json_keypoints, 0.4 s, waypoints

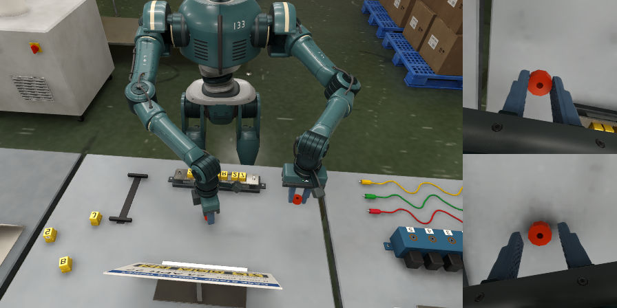R 569 -35 26, 0 0 -100, 97 23 0, 45. L 580 224 118, 1 -1 -100, -9 -100 1, 27. Base. Camera 1100 9 822, -71 3 -71, 2 100 2
{"right": {"points": [569.2, -35.3, 146.3, 537.0, -42.3, 26.4, 600.4, -27.4, 26.2]}, "left": {"points": [578.9, 224.5, 237.9, 578.0, 200.1, 118.0, 582.4, 247.2, 117.7]}, "base": [0.0, 0.0, 0.000]}

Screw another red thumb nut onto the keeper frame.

{"right": {"points": [569.2, -35.4, 137.8, 537.2, -42.3, 17.8, 600.6, -27.5, 17.7]}, "left": {"points": [578.9, 224.5, 238.0, 579.2, 213.1, 118.1, 581.2, 234.1, 118.0]}, "base": [-0.2, -0.1, 0.000]}
